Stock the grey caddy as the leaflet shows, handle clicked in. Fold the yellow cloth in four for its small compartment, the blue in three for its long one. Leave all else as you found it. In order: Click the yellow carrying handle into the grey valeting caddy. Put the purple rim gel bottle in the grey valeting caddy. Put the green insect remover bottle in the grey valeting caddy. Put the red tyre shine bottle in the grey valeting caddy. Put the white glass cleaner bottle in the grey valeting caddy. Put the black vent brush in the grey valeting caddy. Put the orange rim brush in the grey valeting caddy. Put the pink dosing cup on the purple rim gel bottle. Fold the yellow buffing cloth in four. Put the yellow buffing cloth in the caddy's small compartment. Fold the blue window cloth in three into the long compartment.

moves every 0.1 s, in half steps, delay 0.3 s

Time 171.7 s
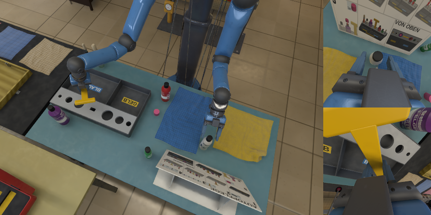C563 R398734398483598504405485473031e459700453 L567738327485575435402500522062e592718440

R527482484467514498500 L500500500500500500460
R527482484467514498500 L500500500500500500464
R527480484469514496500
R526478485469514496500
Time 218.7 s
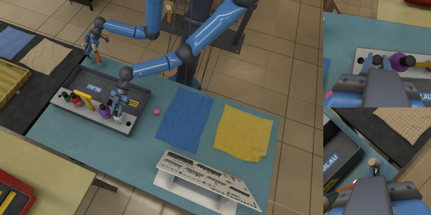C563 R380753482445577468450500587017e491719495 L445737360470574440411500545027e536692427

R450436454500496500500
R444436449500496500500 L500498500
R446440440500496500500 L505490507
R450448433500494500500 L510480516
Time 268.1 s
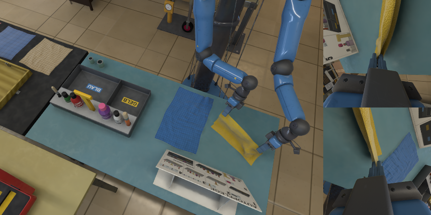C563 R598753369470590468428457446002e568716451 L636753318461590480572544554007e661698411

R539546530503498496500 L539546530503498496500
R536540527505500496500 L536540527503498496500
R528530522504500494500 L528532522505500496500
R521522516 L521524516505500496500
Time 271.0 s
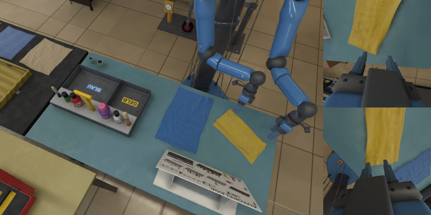C563 R615752374488596474445472422051e571715448 L656752340475595482555529578072e664710429

R477494453508468494500 L486492520511466495500
R477494453508466494500 L485496519511466495500
R479494457509466496500 L485496519509468496500
R485496461507466496500 L482498518507468496500
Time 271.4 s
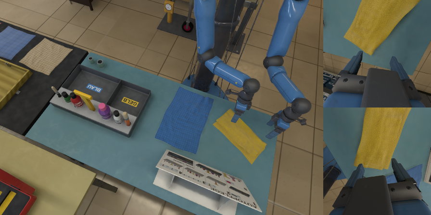C563 R610751364499598479465480408081e569713442 L653751345483597484534521592082e662711432

R491500464507466496500 L482500518508466498500
R498504470508466498500 L481502516507466501500
R505506473506466499500 L478506513507466501500
R508508476504466500500 L475510512508466503500
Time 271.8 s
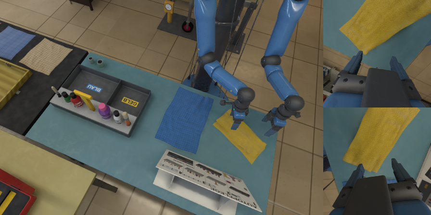C563 R606751355507599486490487401081e569710434 L649750349489599487510514599082e659712434

R509508478507466501500 L475510512506466504500
R511508477507466501500 L475510512506466504500
R511508477504466500500 L475510512506466504500
R511510477504466500500 L475510512504466505500
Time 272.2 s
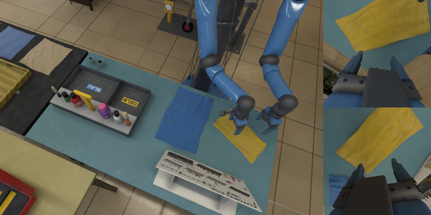C563 R607752350510599493514491401081e571707428 L644752351491599489486509599082e658712435

R510510479506468499500 L475508512504468503500
R508508480506470499500 L477508511505470502500
R508506480504472500500 L480508510505472502500
R508506485503478501500 L484506508504478503500
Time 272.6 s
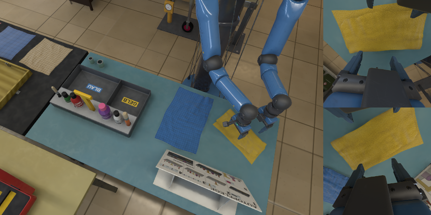C563 R610755344511599502542497409081e574700417 L638755354491599491458505591082e656713437

R506504490503482501500 L486504507504484503500
R504502494502488499500 L491504504503488501500
R502500495502494499500 L495502503501492502500
hold
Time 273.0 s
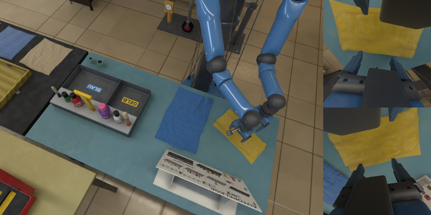C563 R611756341510599506556500417081e576695412 L634756356491599492444501583082e655713437

hold
hold
hold
hold
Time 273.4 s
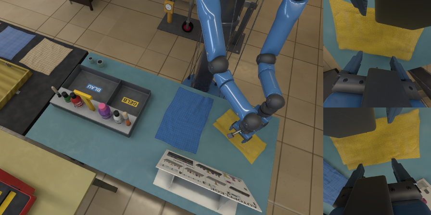C563 R612757340510599508560500420081e577693409 L633756356490599493440500580082e655713437

hold
R502516499500498500500 L496514495
R504534498 L490532489
R505552496 L486550485500498500500
R505562493498498501500 L484560481
R503554496 L488554486499498498500
R502538499 L496538495
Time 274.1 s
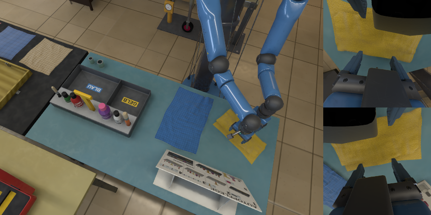C563 R612760340510599508561501420081e577692408 L632760355490599493440500580082e654713437

R500518500 L500518500
R501502502499500498460 L501504502498500501460
R499502503502500499490 L501500502499500503490
R498502501502500499490 L500500500499500503490
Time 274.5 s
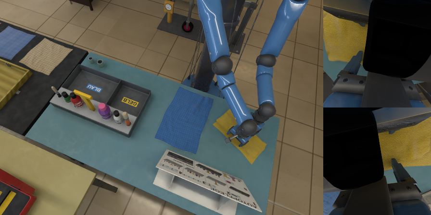C563 R613772338509599507561500421081e579686404 L630772352491599493438500579082e653712434

R500502500502500499490 L499500498500500500490
R500500500502500499490 L500500500500500500490
R498502501501500497490 L500500500498500501490
R499502503501500497490 L500500500498500501490
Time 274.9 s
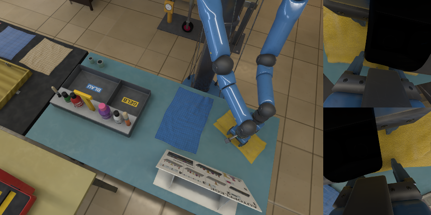C563 R613772339510599508561500421071e579686403 L630772352490599492438500579057e653712435

L500500500499500503490
R500502500502500499500 L500500500499500503490
R500500500502500499490 L500500500498500501490
R500500500502500499490 L500500500498500501490
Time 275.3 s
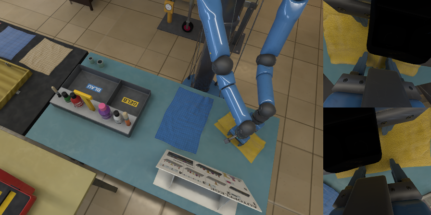C563 R613772339511599509561500421065e579686403 L630772352489599491438500579048e654712435

R500502500501500497490 L500500500499500503490
R501500502501500497490 L500500500499500503490
R499500503502500499490 L500500500498500501490
R500502500502500499490 L500500500498500501490
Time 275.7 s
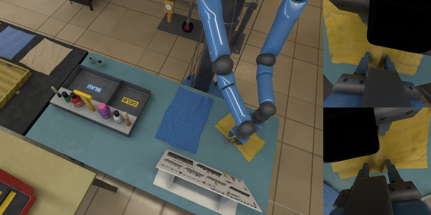C563 R613772339512599510561500421045e579685402 L630772352488599490438500579038e654713436

R500500500502500499490 L499500498498500501490
R500500500501500497490 L501500497500500500490
R500500500501500497490 L500500500501500502490
R498500501502500499490 L500500500499500503490
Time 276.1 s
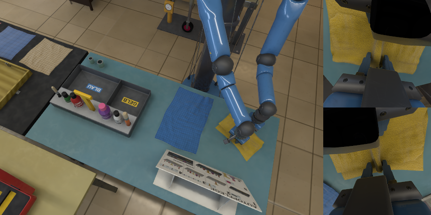C563 R613772339513599511561500421025e579684401 L630772352487599489438500579028e654713437

R498500501500500500494 L500500500498500501490
R500502500500500500494 L500500500500500500490
L500500500500500500491
L500500500500500500490
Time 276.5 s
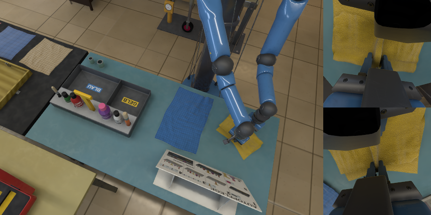C563 R613772339514598512561500421006e578684402 L630772352486598489438500579018e655713437

L500500500500500500490
L500500500500500500495
L501502502500500500495
hold
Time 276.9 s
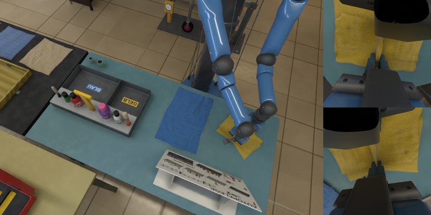C563 R613772339514598512561500421005e579683401 L630772352486598489438500579010e654713437

hold
R493486499496502497500 L496488500496502497500
R487470500493504495500 L491472500493504495500
R479456502489506492500 L482458500489506492490
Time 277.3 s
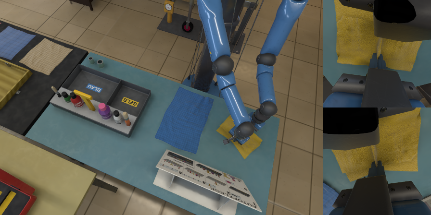C563 R613772339514598512561500421005e579683401 L630771352486598488438500579005e654713437

R471444501486508489500 L475446499488508490500
R463438502484510490500 L470438497486510489500
R448430503484514490500 L456432493484512490500
R435426503484516490500 L442430491484516490500
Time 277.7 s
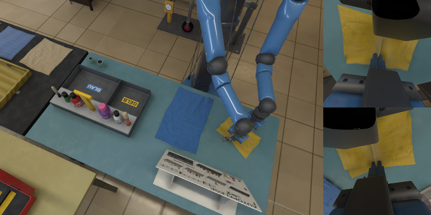C563 R610765339519598505559493419005e572697413 L627764352490598483442508581003e653714439

R420432501487520491500 L429434488487522491500
R410440502489524492500 L420440488490524494500
R406444504491526495500 L415444486491524495500
R404446505492526497500 L415448486491526495500
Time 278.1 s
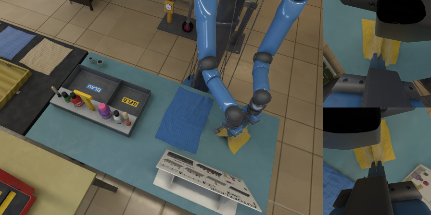C563 R599752339526596492550480416005e565705421 L618751350494596473450521584003e649713439

R406448504492526497500 L413450487490526498500
R406448504490524498500 L413450487490526498500
R406448504490524498500 L413448487490526498500
R409450505493526499500 L412448485490524498500
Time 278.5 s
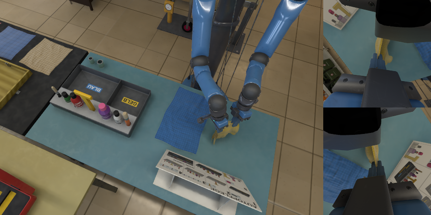C563 R576737340527594478530470409005e555710429 L597737347492594466470530591003e639708431

R411452506493526499500 L415452486493524499500
R418454505491522500500 L420454486493524499500
R436464502494518501500 L437464489494518501500
R458474501496512502500 L459476493496512500500
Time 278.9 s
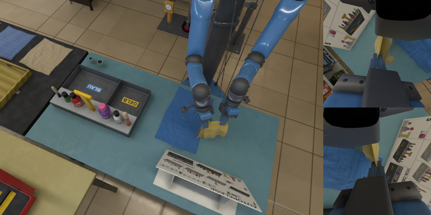C563 R558727341524592468514464408005e550711431 L580727344488592462486536592003e631703427

R480486501498506501500 L483488497
L497496499498502501500
hold
hold
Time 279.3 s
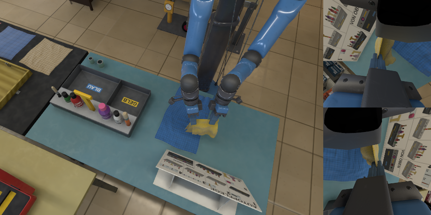C563 R544719342519590461501460408005e546710431 L566719342483590460499540592003e623697422

hold
hold
hold
hold
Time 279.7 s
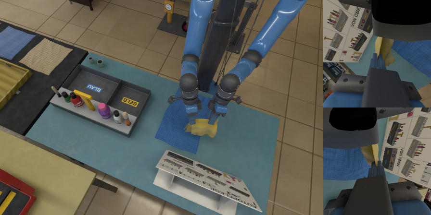C563 R543719342518590460500460409005e546710431 L565719342482590460500541591003e623697423

hold
hold
hold
B500499499
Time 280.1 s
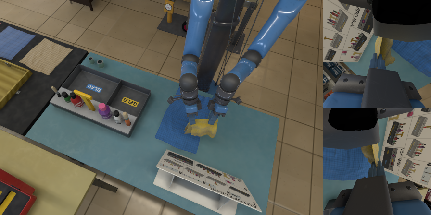C563 R543719342519590460500460409005e546710431 L565719342482590460500541591003e623697422

B498494492
R498500501 B496485482
L496498502 B494475472
B492468464
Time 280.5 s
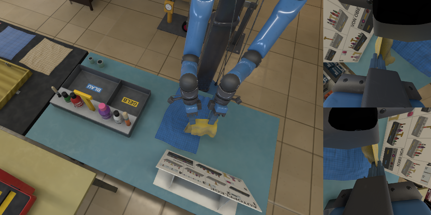C563 R543719342518590460500460409005e544710431 L564719342482590460500541591003e621697423

B490462456
B489458451
B488455448
B488456448
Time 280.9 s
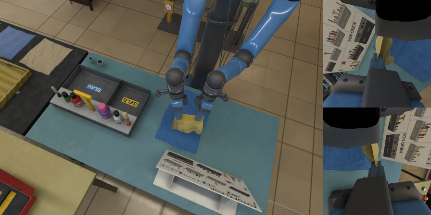C563 R518719352514590459491460409005e525710442 L540719349478590462509541591003e601697425

B488458450
B489461453
B491465458
B493471466
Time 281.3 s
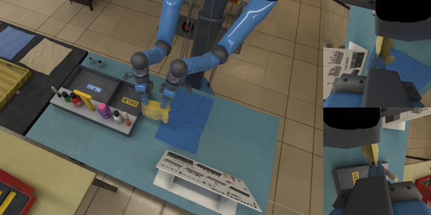C563 R476719374508590457477460412005e499710462 L498719368472590466523541588003e571696433

B495479476
B497488486
hold
hold
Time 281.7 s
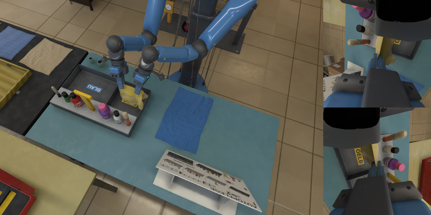C563 R449719395503590456466459415005e483710478 L469719387469590469534541585003e552696441

hold
hold
hold
hold
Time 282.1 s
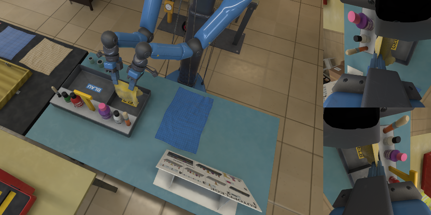C563 R447719398502590456465460416005e483710479 L467719389468590470535541584003e551697441

hold
hold
hold
hold
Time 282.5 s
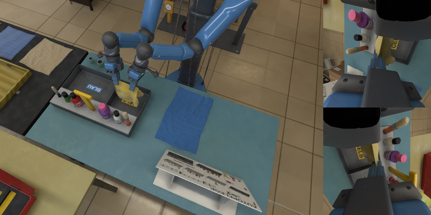C563 R446719398502590456465460416005e482710479 L466719389468590470535541584003e551697442

hold
hold
hold
hold
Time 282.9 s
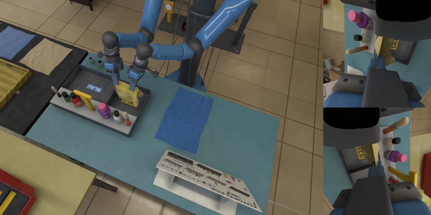C563 R447719398502590456465460415005e483710479 L467719389468590470535541584003e551697441

hold
hold
hold
hold
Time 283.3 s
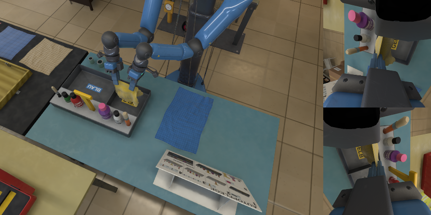C563 R446719398502590456465460416005e482710479 L466719389468590470535541584003e551697441

hold
R495516493503500500500 L495516493501500498500
R489534485506500500500 L489534485505500497500
R483554474508500497500 L483556474510500495500
R478572470511500496500 L480572472512500495500
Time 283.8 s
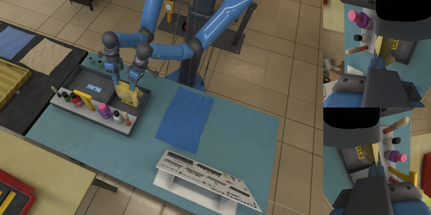C563 R446719398502590456465460415005e482710478 L466719389468590470535541584003e551696441

R483578483511500496500 L485580484511500496500
R495578503510502495500 L496580502510500498500
R507570525507502498500 L509570526507500498500
R517560541 L518562543504500498500
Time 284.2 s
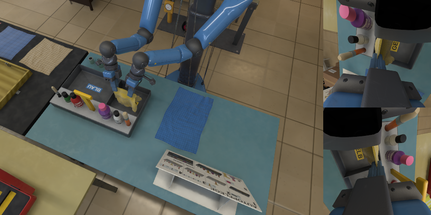C563 R443731393504592462464466413005e481709476 L463730384471593476536534587003e548692438

R522556548503500500500 L522560548504502498500
R522558548504500498500 L520560547504502498500
R517560544504500498500 L520562544504500498500
R516560543504500498500 L520562544505500497500
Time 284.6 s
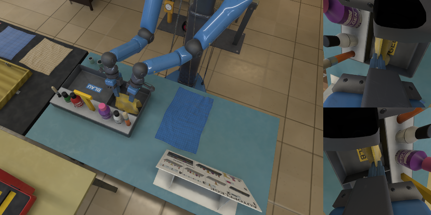C563 R444748398506594468463472411005e485712483 L464748390473594481537528589003e551696440

R517554541507502498500 L518554543505500497500
R515546540508500497500 L517546539508500497500
R514534533508500497500 L514536533510500495500
R512524526508500497500 L512524526510500495500
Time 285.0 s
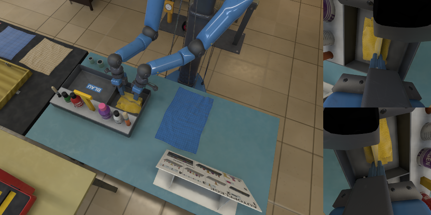C563 R448760407507595470463475411005e489715489 L468760399474595484537525589003e555700444

R507512514507500498500 L507512514
L503504503
hold
hold
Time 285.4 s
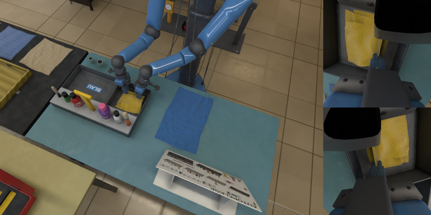C563 R451768414509597476462481409005e492716493 L471768406477597490538518591003e556702446

R498502499500500500515 L503504500501500498517
hold
hold
L500502500
hold
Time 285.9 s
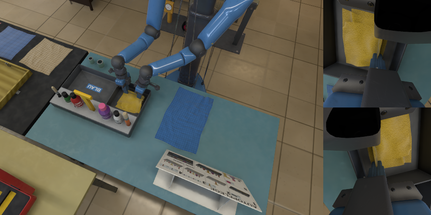C563 R451769415510597478462483409007e492716493 L471769406477597491538518591005e556702446

hold
L500498500
hold
R500500500
hold
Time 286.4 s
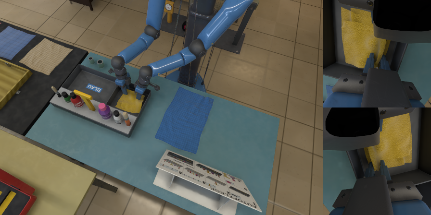C563 R451769415510597478462483409020e492716493 L471769406477597491538517591020e556702446

R500490500 L500490500
R502472501 L502472501
R502448504 L502446504
R503424505 L503420505
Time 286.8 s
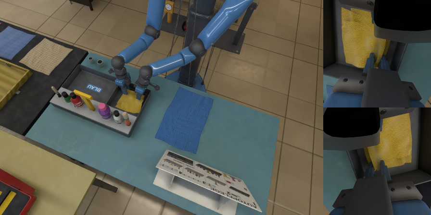C563 R451769415509597478462483409020e492716493 L471769406477597491538517591020e556702446

R513414498 L520416502
R531420482504500501500 L548432491501500496500
R553440464506500502500 L575460478502500494500
R570466447509502502500 L593490470502500494500
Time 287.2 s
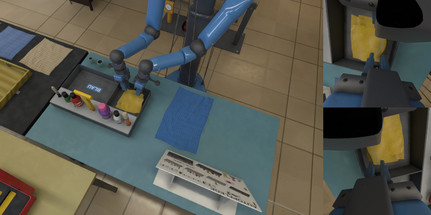C563 R452756415509597477462482409020e491716493 L472755407477597491538517591020e557703447

R580484439509502502500 L603508465504500493500
R581490438509500502500 L604512466504500493500
R580496439509500502500 L603512465504500493500
R580502439507502504500 L601512461502500491500
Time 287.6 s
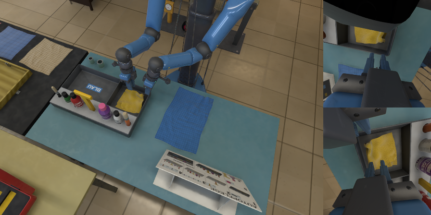C563 R464744406507598482461486409020e492715486 L489748402481598492539515591020e566708447

R580508439507502504500 L596510454502500491500
R577514440509502502500 L591510447502500491500
R577522440507500501540 L588510442504500493500
R575530441506500502540 L584510435502500494500
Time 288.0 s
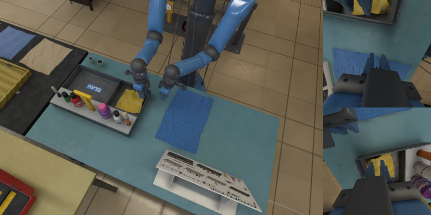C563 R484745391504599490461492408020e497710472 L514751392487599495539510591020e579713447

R573532444507502504540 L579510431501500493540
R567530447506502502540 L575508427501500493540
R558526455504500501540 L571508422501500493540
R546520466504500501534 L570508420501500493540
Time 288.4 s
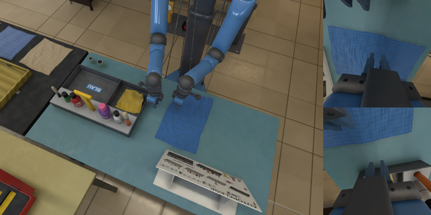C563 R499750379502600495460496408027e501705463 L531753380491600497540507592020e584713444

R534514474 L567508423501500493540
R523510483502500501500 L563506431502500494540
R514506491 L557504438501500496529
L545504449501500496500
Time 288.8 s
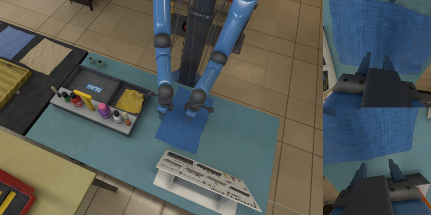C563 R512756370500600500460500409079e508695450 L549755360496600499540502591053e586709432

L532504464
L521502476500500497500
L513500488
L507498495498500499500
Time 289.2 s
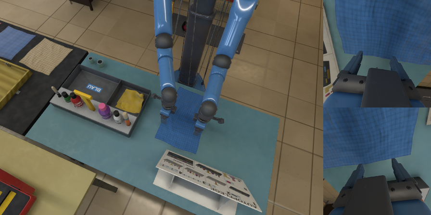C563 R514757368499600500460500409082e509694448 L559757349499600501540500592082e587705423

hold
hold
L499500502
hold
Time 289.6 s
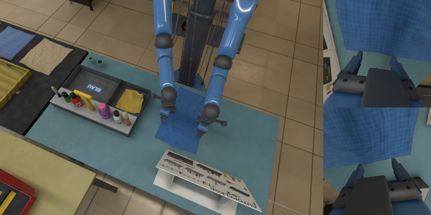C563 R514757368500600500460500409082e509694448 L561757347500600500540500591082e587704422

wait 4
R497500500 L499498502
hold
L497500500
hold
hold
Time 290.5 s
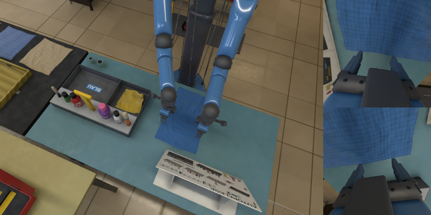C563 R513757368500600500460500409082e508694448 L561757347500600500540500591082e587704422

R507504514 L507504514
R516512530 L515512532
R526520549 L523520552
R533526566 L529526568
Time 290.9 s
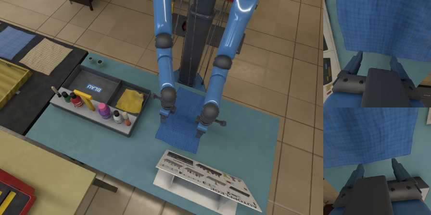C563 R514757369500600500460500409082e509695449 L561757348500600500540500591082e588705423

R538532575 L533530577
R539534577 L535532581500498500500
R536534571 L532534576
R531534559501498498500 L527534563
